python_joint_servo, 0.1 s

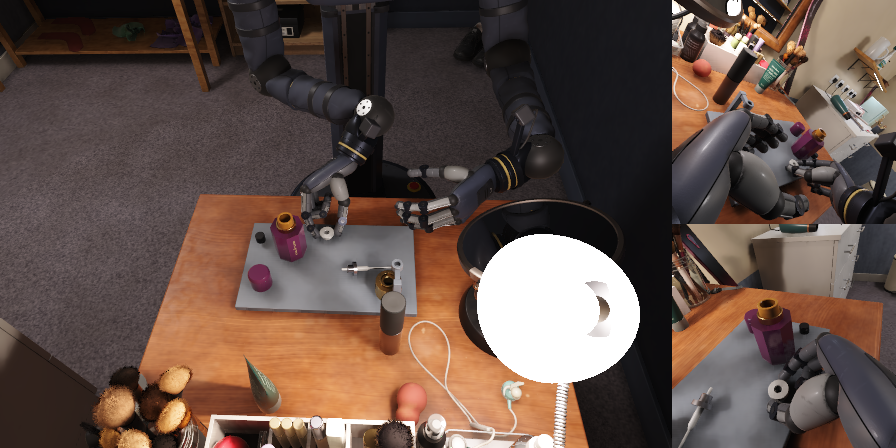R joints 3 -1 -39 100 -54 -95 136, 482 -116 26, 69 0 -73, 0 -100 0, 12, tips 15 27 124, 15 66 125, 6 43 74, -10 41 66, -21 39 60. L joints 12 13 -11 86 91 -68 3, 481 30 110, -39 -89 -22, -92 40 0, 68, tips 15 -6 125, 21 -88 125, 4 -88 125, -12 -89 122, -27 -89 109. Torso joints 699. Camera 991 -106 674, -63 1 -78, 8 100 -5
right.servo_j([0.046, -0.017, -0.687, 1.740, -0.940, -1.658, 2.372])
right.gripper.move(0.012)
right.move_thumb(0.015, 0.027, 0.124)
right.move_index(0.015, 0.066, 0.125)
right.move_middle(0.006, 0.043, 0.074)
right.move_ring(-0.010, 0.041, 0.066)
right.move_little(-0.021, 0.039, 0.060)
left.servo_j([0.206, 0.225, -0.185, 1.507, 1.591, -1.186, 0.046])
left.gripper.move(0.068)
left.move_thumb(0.015, -0.006, 0.125)
left.move_index(0.021, -0.088, 0.125)
left.move_middle(0.004, -0.088, 0.125)
left.move_ring(-0.012, -0.089, 0.122)
left.move_little(-0.027, -0.089, 0.109)
torso.move(0.699)

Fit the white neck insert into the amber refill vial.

right.gripper.move(0.000)
right.move_thumb(0.015, 0.029, 0.123)
right.move_index(0.015, 0.063, 0.124)
right.move_middle(0.006, 0.044, 0.073)
right.move_little(-0.021, 0.039, 0.059)
left.move_thumb(0.015, -0.005, 0.125)
left.move_index(0.021, -0.089, 0.126)
left.move_middle(0.004, -0.089, 0.125)
left.move_little(-0.027, -0.090, 0.109)
